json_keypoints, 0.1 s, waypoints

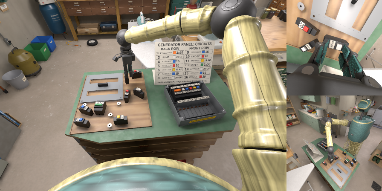R 827 85 1018, 1 0 -100, 98 18 1, 41. Base. Head -1 48. Camera 129 -1 1564, 67 -1 -74, -2 -100 0
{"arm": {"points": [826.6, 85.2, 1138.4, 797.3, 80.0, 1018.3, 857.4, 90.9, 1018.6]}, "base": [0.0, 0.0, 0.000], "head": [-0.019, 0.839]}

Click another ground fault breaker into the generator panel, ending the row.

{"arm": {"points": [825.1, 70.5, 1176.1, 799.8, 66.2, 1056.2, 850.2, 75.4, 1056.1]}, "base": [-0.1, 0.0, 0.000], "head": [-0.008, 0.831]}
